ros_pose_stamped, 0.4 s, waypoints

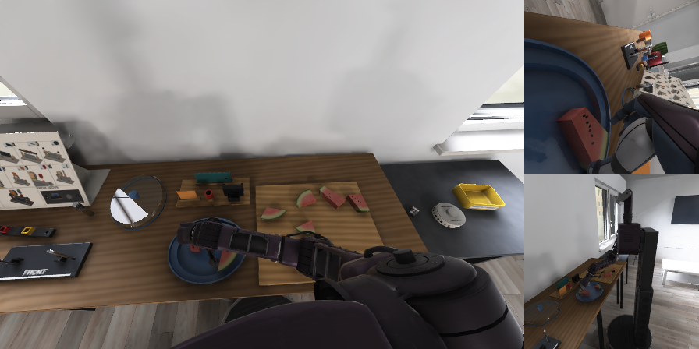R 407 127 62, 46 -10 -88, 21 98 0, 38, tips 13 4 105, 13 74 105, 5 36 61, -8 34 54, -18 34 48. Base. Head -18 53. Camera 121 -24 699, 57 -19 -80, -31 -95 0
pose: {position: {x: 0.4068, y: 0.1267, z: 0.0617}, orientation: {x: 0.102, y: 0.965, z: -0.026, w: 0.239}}
gripper: {position: 0.0381}
thumb: {thumb_x: 0.0128, thumb_y: 0.0043, thumb_z: 0.1045}
index: {index_x: 0.0128, index_y: 0.0736, index_z: 0.1053}
middle: {middle_x: 0.0052, middle_y: 0.0364, middle_z: 0.0611}
ring: {ring_x: -0.0080, ring_y: 0.0339, ring_z: 0.0540}
little: {little_x: -0.0184, little_y: 0.0339, little_z: 0.0479}
base: {forward: 0.0000, left: 0.0000, turn_left: 0.000}
head: {pan: -0.316, tilt: 0.924}

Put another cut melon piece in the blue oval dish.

pose: {position: {x: 0.3803, y: 0.0375, z: 0.0992}, orientation: {x: 0.228, y: 0.938, z: -0.063, w: 0.252}}
gripper: {position: 0.0424}
thumb: {thumb_x: 0.0127, thumb_y: 0.0014, thumb_z: 0.1045}
index: {index_x: 0.0128, index_y: 0.0774, index_z: 0.1053}
middle: {middle_x: 0.0052, middle_y: 0.0366, middle_z: 0.0627}
ring: {ring_x: -0.0080, ring_y: 0.0341, ring_z: 0.0556}
little: {little_x: -0.0183, little_y: 0.0338, little_z: 0.0490}
base: {forward: 0.0000, left: -0.0001, turn_left: 0.000}
